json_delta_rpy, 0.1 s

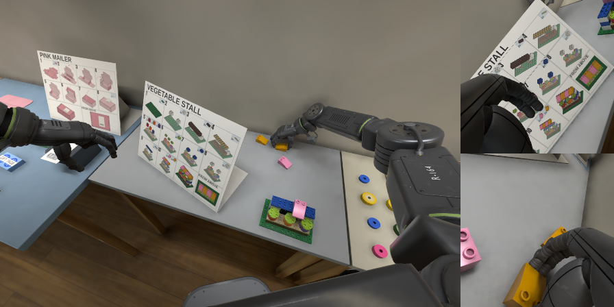R 604 -317 12, -1 -1 -100, 48 88 -2, 43, tips 13 9 105, 20 64 105, 5 64 105, -8 34 53, -17 33 48. L 424 238 269, 0 0 -100, -50 87 0, 54, tips 12 -6 104, 20 -73 105, 6 -73 105, -8 -34 55, -18 -33 50. Base. Head -10 50. Camera 129 -13 586, 63 -11 -77, -17 -98 0

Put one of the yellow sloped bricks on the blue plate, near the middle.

{"right": {"position": {"x": 0.1, "y": 0.0, "z": 12.0}, "grip": 0.35, "little": {"little_x": -0.3, "little_y": 0.0, "little_z": -1.2}}, "left": {"position": {"x": 0.3, "y": -0.2, "z": -0.1}}}
